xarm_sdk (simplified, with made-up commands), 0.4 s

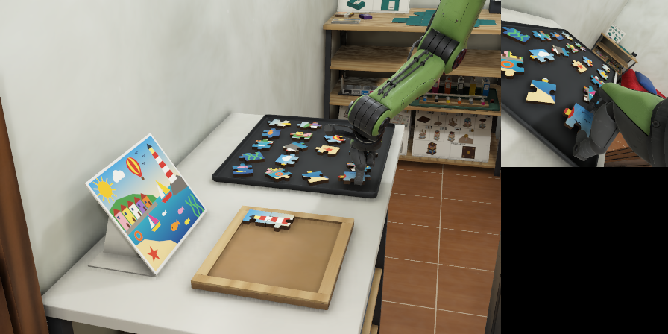R 217 -376 19, -1 -1 -100, -83 -56 1, 27, tips 16 18 107, 16 76 108, 6 44 64, -10 41 57. Base. Camera 1302 348 623, -65 -65 -40, -70 72 -3
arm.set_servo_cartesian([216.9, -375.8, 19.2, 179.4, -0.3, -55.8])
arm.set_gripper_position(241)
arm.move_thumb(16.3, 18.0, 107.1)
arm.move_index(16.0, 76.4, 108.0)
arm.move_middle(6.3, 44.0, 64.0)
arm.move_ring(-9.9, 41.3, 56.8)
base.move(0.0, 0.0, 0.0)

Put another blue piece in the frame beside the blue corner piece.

arm.set_servo_cartesian([248.9, -410.5, 43.3, 180.1, -1.1, -47.0])
arm.set_gripper_position(110)
arm.move_thumb(16.1, 26.6, 105.1)
arm.move_index(17.2, 67.0, 105.2)
arm.move_middle(6.3, 44.5, 62.9)
arm.move_ring(-9.9, 43.4, 55.6)
